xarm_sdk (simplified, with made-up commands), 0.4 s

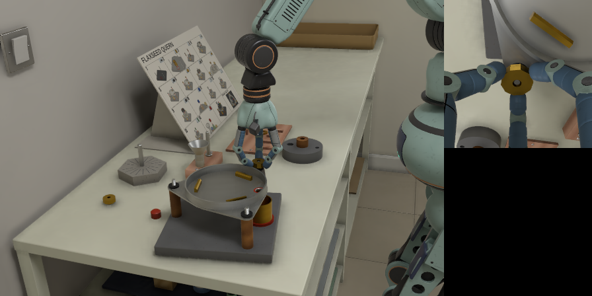R 404 322 122, 0 0 -100, 96 -29 0, 27, tips 0 -22 147, 18 10 146, -19 11 147. Base. Camera 88 1356 647, 33 -85 -41, -94 -34 -5
arm.set_servo_cartesian([403.9, 322.1, 122.0, -179.9, -0.2, 72.8])
arm.set_gripper_position(164)
arm.move_thumb(0.0, -21.8, 146.7)
arm.move_index(18.3, 10.4, 145.7)
arm.move_middle(-19.3, 11.2, 146.6)
base.move(0.0, 0.0, 0.0)

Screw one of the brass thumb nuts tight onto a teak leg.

arm.set_servo_cartesian([403.5, 322.6, 120.3, -179.9, -0.1, 39.2])
arm.set_gripper_position(59)
arm.move_thumb(0.0, 9.9, 127.0)
arm.move_index(-17.8, -9.8, 115.9)
arm.move_middle(17.5, -10.6, 115.3)
base.move(-0.1, 0.0, 0.0)
